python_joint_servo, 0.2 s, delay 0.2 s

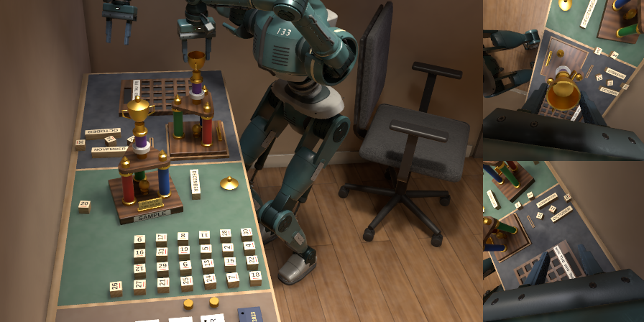R joints 97 81 -78 98 -76 83 -21, 467 -403 276, 36 30 -88, 64 -77 0, 54. L joints 139 1 -113 85 -38 79 135, 377 -61 331, 0 -1 -100, 92 -40 1, 61. Torso joints 332. Base. Camera 1368 1315 1202, -52 -60 -60, -77 63 4
right.servo_j([1.695, 1.413, -1.353, 1.705, -1.319, 1.450, -0.372])
right.gripper.move(0.054)
left.servo_j([2.429, 0.014, -1.965, 1.487, -0.664, 1.383, 2.360])
left.gripper.move(0.061)
torso.move(0.332)
base.move(0.000, 0.000, 0.000)

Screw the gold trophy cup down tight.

left.servo_j([2.430, 0.014, -1.965, 1.487, -0.663, 1.383, 2.362])
left.gripper.move(0.055)
